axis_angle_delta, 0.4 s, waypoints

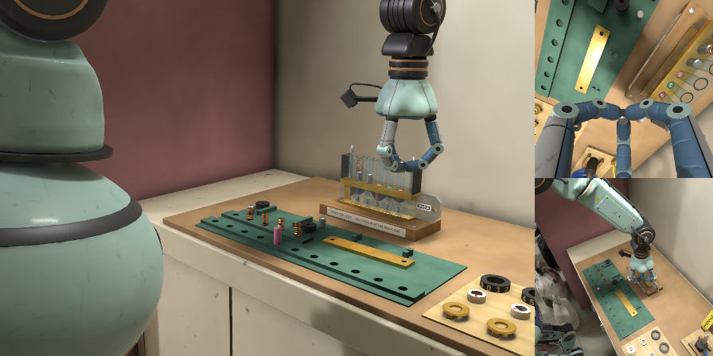R 499 -103 121, -1 -1 -100, 100 2 -1, 7, tips 0 -13 131, 10 5 132, -10 5 132. Base. Camera -265 -565 341, 68 68 -26, 71 -70 1

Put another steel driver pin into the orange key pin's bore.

position: 4.9 6.6 2.0; rotation: 0.02 -0.04 1.00 6.4; gripper: 0.0; thumb: 0.0 0.5 -0.3; index: -0.7 -0.4 -0.5; middle: 0.7 -0.4 -0.5
base: 0.0 0.0 0.0
